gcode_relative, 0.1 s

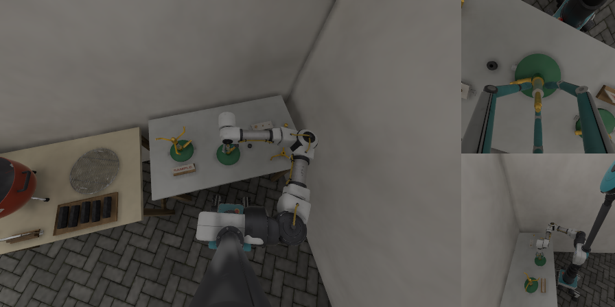R 468 42 124, 0 0 -100, -18 98 0, 33, tips 0 -23 199, 20 12 199, -19 11 199. Base. Camera 78 -1 1029, 36 2 -93, 6 -100 0

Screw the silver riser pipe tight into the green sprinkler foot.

G91 G1 X0.5 Y0.0 Z-0.5 A-0.2 B0.0 C11.7 S32.7
